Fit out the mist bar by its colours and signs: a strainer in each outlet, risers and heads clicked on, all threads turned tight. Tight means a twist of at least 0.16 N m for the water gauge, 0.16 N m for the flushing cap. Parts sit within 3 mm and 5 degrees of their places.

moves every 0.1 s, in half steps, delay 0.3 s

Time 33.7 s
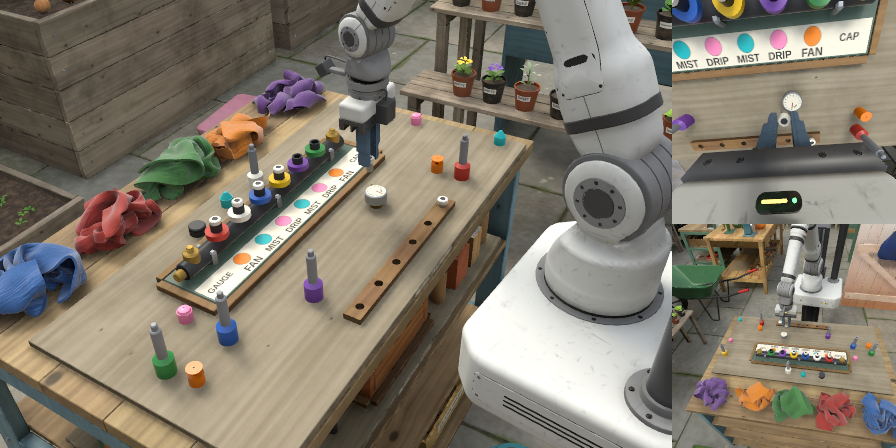C537 R507661507501600499553500585018e550533461

R415502554
R435510540
R460516526
R481512512
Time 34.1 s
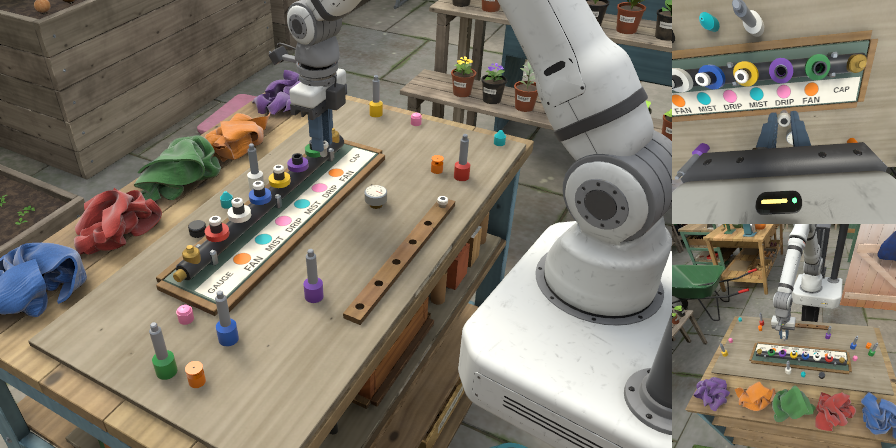C537 R487661520501600499553500585018e538543469

hold
hold
hold
R500508502
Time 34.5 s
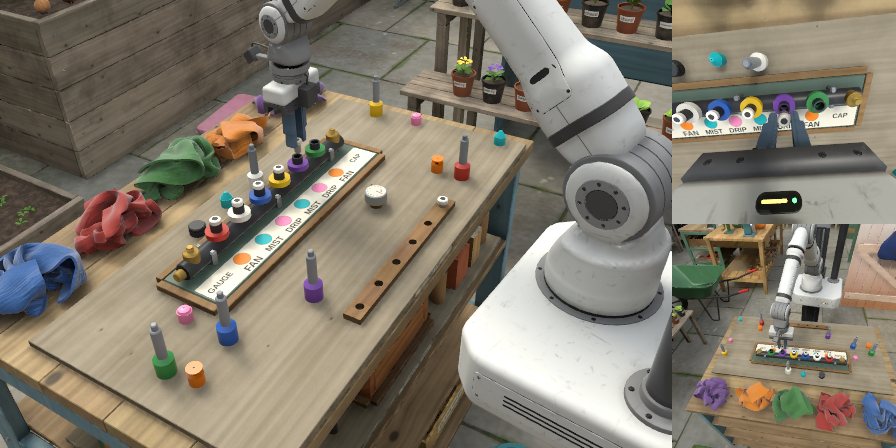C537 R476664526501600499553500585018e531551474

R498518504
R498524502
R500524500
R502520500
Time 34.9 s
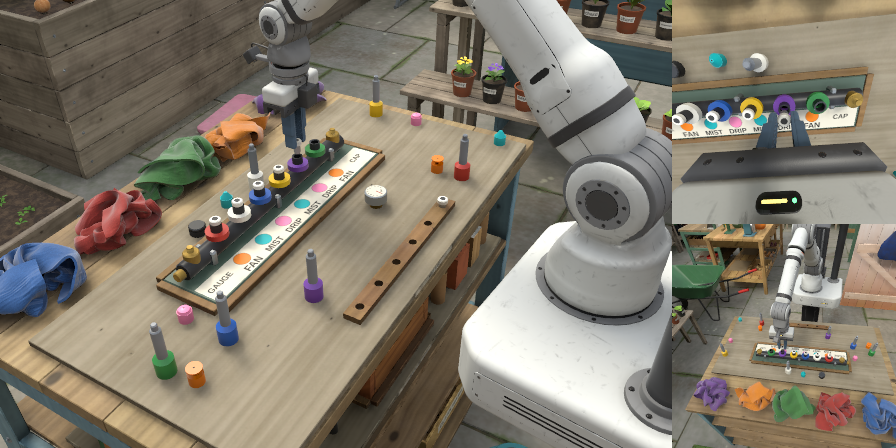C537 R476664526501600500553500585018e531551474

R500514500500500500516
R500506500
hold
R500500500
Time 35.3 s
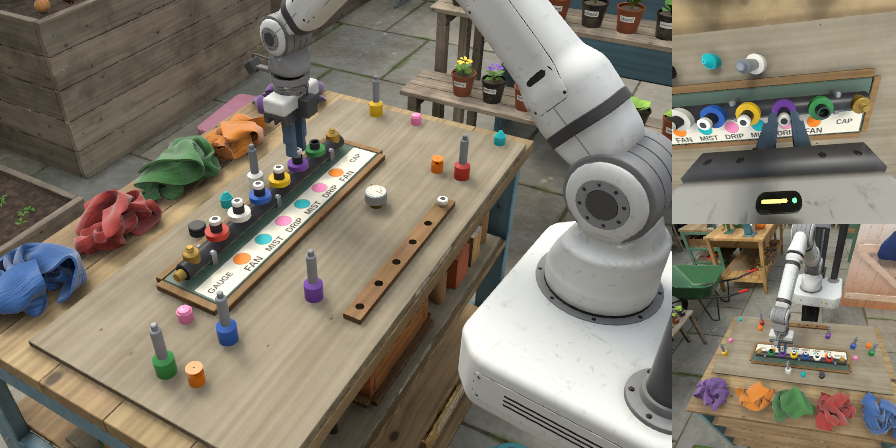C537 R476669526501600499553500585018e530553476

hold
hold
hold
hold
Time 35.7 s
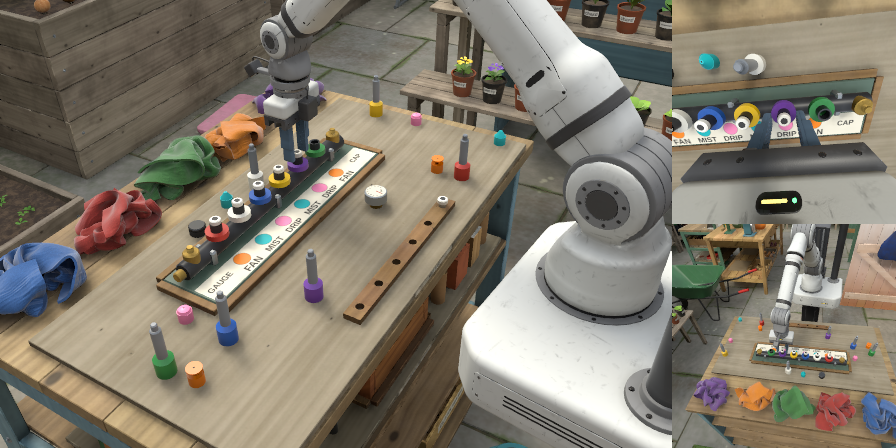C537 R476670526501600500553500585034e529554476

R508480497
R519462492
R548462481
R576476473
R595488467
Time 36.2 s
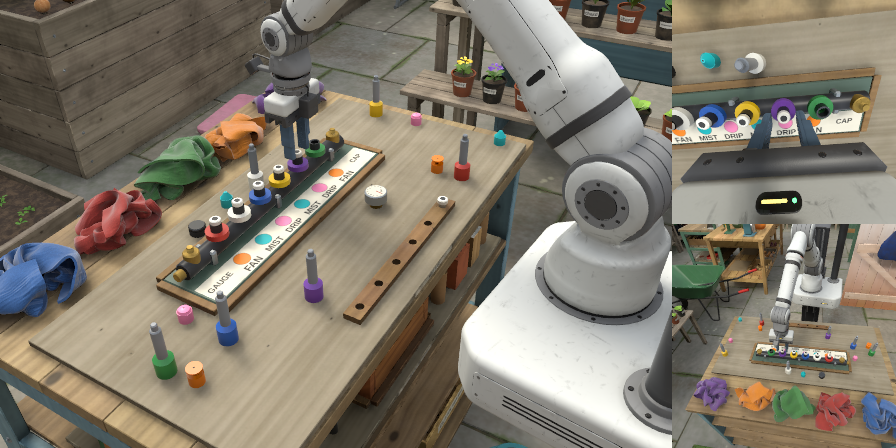C537 R477667526501600500553500585034e530553475

R603496462
R605500460
R605500462
R605502462
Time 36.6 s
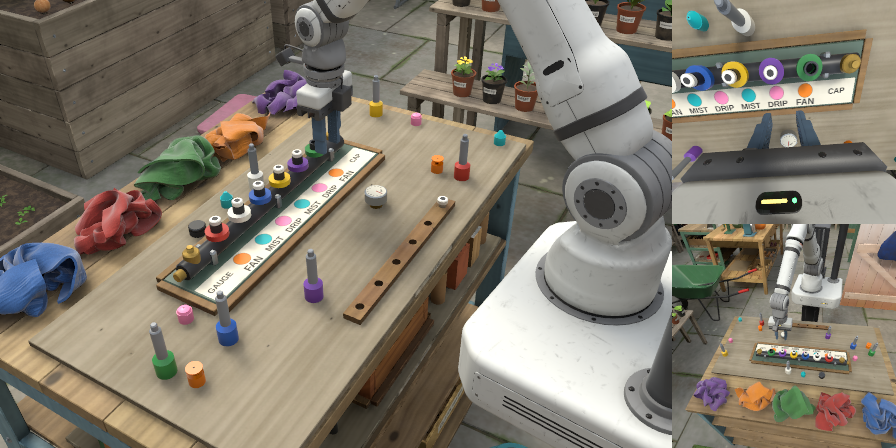C537 R494663520500600500553500585034e540543470

R605506462
R603514462
R601522464
R591536467
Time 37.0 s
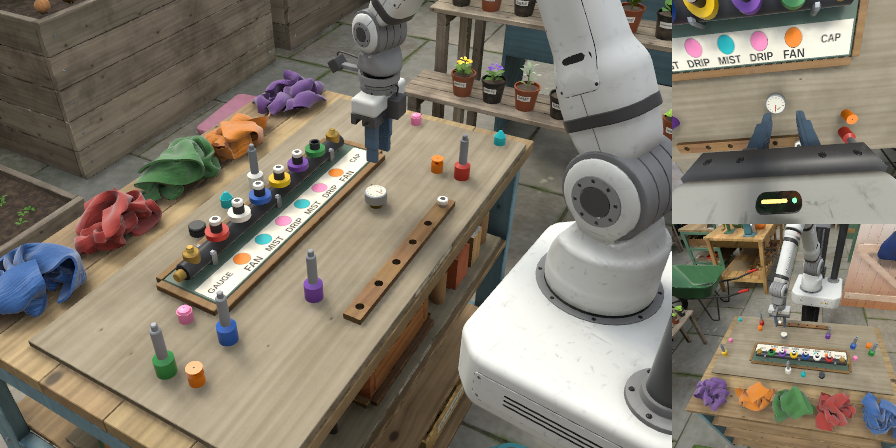C537 R517663512500600500553500585034e552534464

R576550473
R549554483
R524546494
R508528497
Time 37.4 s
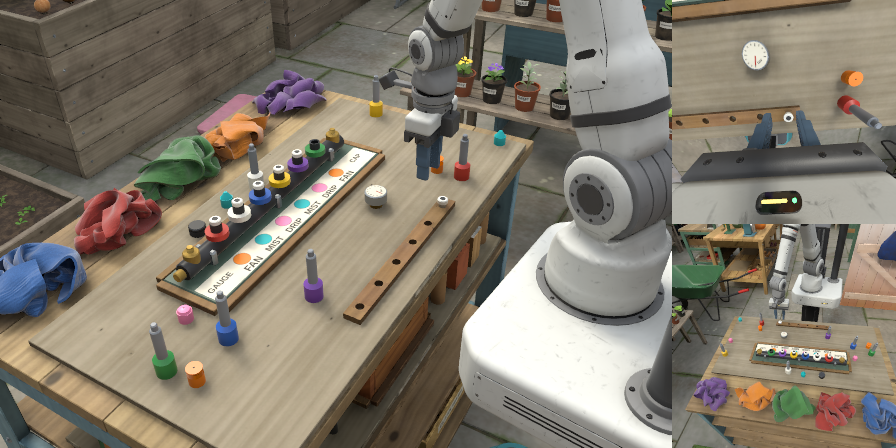C537 R538669504500600499553501585034e561530462

hold
hold
hold
hold
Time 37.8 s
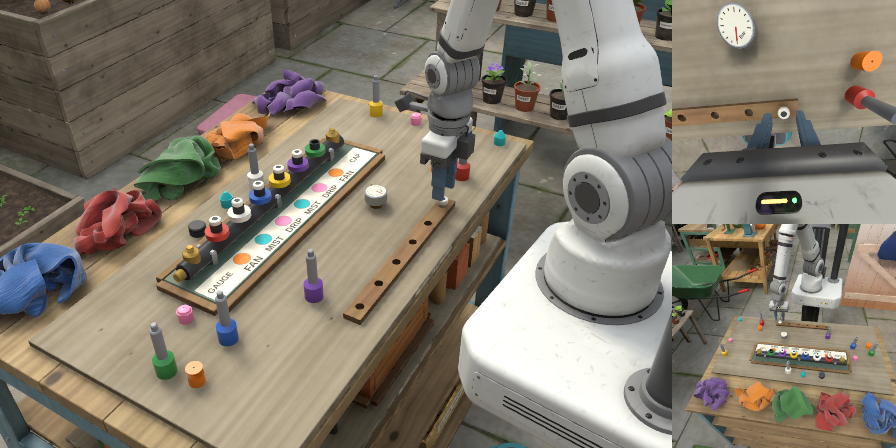C537 R543678503500600499552501585034e561533469

R500510500
R500522500
R500524502
R500520500
R500512500
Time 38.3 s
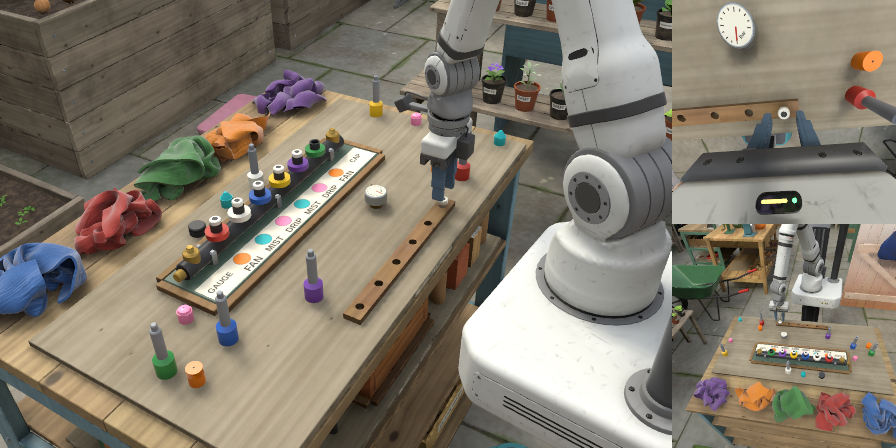C537 R543678503500600499553500585034e560534470

hold
hold
R500498500502500500481
hold
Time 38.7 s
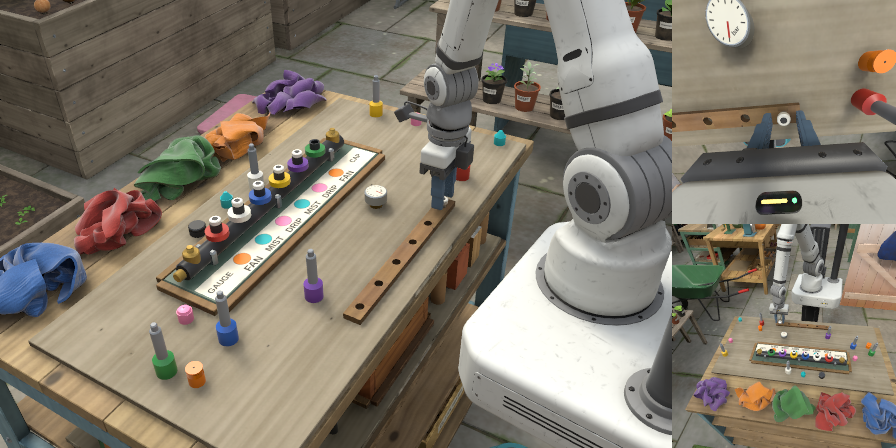C537 R543683503500600499553500585034e558536473

hold
hold
hold
hold
